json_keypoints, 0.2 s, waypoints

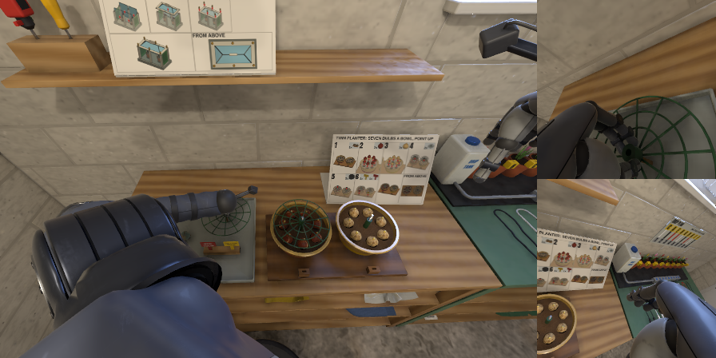R 553 -27 539, 0 0 -100, 100 0 0, 96, tips 15 -12 123, 21 106 124, 4 106 125, -13 107 122, -28 104 102. L 340 501 76, 0 0 -100, -30 -96 0, 11, tips 15 -33 124, 24 -60 125, 5 -58 125, -10 -41 57, -21 -40 52. Base. Head 43 47. Camera 108 55 775, 49 46 -74, 68 -73 0
{"right": {"points": [553.5, -27.1, 658.7, 495.4, -27.2, 538.7, 611.4, -27.2, 538.6], "thumb": [15.0, -12.0, 123.1], "index": [21.1, 105.6, 124.2], "middle": [4.0, 106.2, 125.3], "ring": [-12.5, 106.7, 121.6], "little": [-28.1, 104.4, 102.2]}, "left": {"points": [340.4, 500.2, 195.6, 335.7, 485.7, 75.5, 344.9, 515.6, 75.6], "thumb": [15.4, -32.7, 124.0], "index": [24.4, -59.9, 125.1], "middle": [5.2, -58.1, 125.0], "ring": [-9.5, -41.1, 57.1], "little": [-21.4, -40.3, 51.6]}, "base": [0.0, 0.0, 0.000], "head": [0.753, 0.826]}

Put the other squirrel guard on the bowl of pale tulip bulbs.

{"right": {"points": [553.3, -27.2, 658.6, 495.3, -27.3, 538.6, 611.3, -27.3, 538.5]}, "left": {"points": [354.4, 482.7, 241.1, 353.3, 474.6, 121.0, 361.7, 492.8, 121.3], "thumb": [18.3, -57.6, 114.2], "index": [21.8, -47.7, 120.5], "middle": [5.2, -46.3, 119.1], "ring": [-10.5, -42.1, 56.3], "little": [-21.0, -40.3, 51.5]}, "base": [0.0, 0.2, 0.000]}
